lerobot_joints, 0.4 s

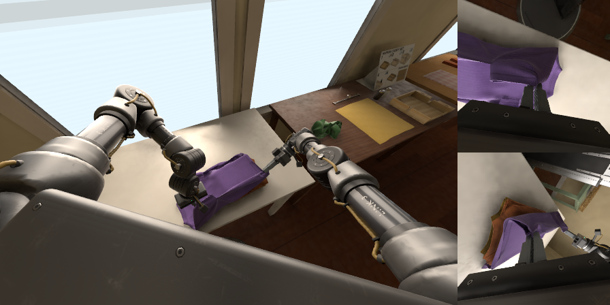R joints 65 -4 -142 13 -24 91 72, 531 -70 114, -58 58 -57, -76 -13 64, 3. L joints 78 24 -127 132 -64 -36 -122, 287 207 121, 0 0 -100, -70 71 0, 5. Torso joints 881. Base. Head 14 54. Camera 121 18 787, 56 14 -81, 25 -97 0
{"right_j1.pos": 65.1, "right_j2.pos": -4.3, "right_j3.pos": -141.9, "right_j4.pos": 13.5, "right_j5.pos": -24.4, "right_j6.pos": 90.7, "right_j7.pos": 72.3, "right_grip.pos": 2, "left_j1.pos": 77.6, "left_j2.pos": 24.1, "left_j3.pos": -126.6, "left_j4.pos": 132.3, "left_j5.pos": -64.4, "left_j6.pos": -35.7, "left_j7.pos": -121.8, "left_grip.pos": 4, "t1.pos": 881.3, "forward.pos": 0.0, "left.pos": 0.0, "turn_left.pos": 0.0, "pan.pos": 14.3, "tilt.pos": 54.4}

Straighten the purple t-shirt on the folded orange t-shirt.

{"right_j1.pos": 63.0, "right_j2.pos": -3.9, "right_j3.pos": -142.3, "right_j4.pos": 10.5, "right_j5.pos": -9.5, "right_j6.pos": 92.1, "right_j7.pos": 89.7, "right_grip.pos": 3, "left_j1.pos": 77.2, "left_j2.pos": 26.0, "left_j3.pos": -126.4, "left_j4.pos": 130.9, "left_j5.pos": -63.2, "left_j6.pos": -35.5, "left_j7.pos": -125.5, "left_grip.pos": 3, "t1.pos": 881.8, "forward.pos": 0.1, "left.pos": 0.0, "turn_left.pos": 0.0, "pan.pos": 14.3, "tilt.pos": 54.4}
